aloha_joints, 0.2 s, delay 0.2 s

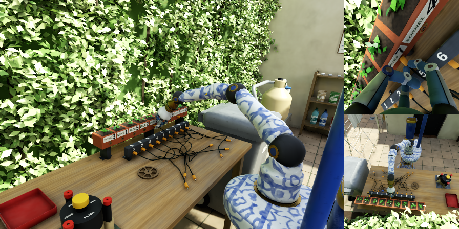R joints 38 64 48 61 130 -32 7, 795 -168 117, 64 1 -77, -77 -2 -64, 32, tips 0 29 102, 8 20 145, -9 20 145. Torso joints 485. Base. Camera -19 768 602, 56 -76 -32, -79 -61 4
[0.668, 1.121, 0.832, 1.071, 2.277, -0.558, 0.117, 0.23, 0.000, 0.029, 0.102, 0.008, 0.020, 0.145, -0.009, 0.020, 0.145, 0.485, 0.000, 0.000, 0.000]

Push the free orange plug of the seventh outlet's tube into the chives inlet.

[0.714, 1.058, 0.785, 1.238, 2.238, -0.423, 0.205, 0.01, 0.000, 0.029, 0.102, -0.003, 0.001, 0.137, 0.003, 0.000, 0.137, 0.485, 0.001, 0.000, 0.001]
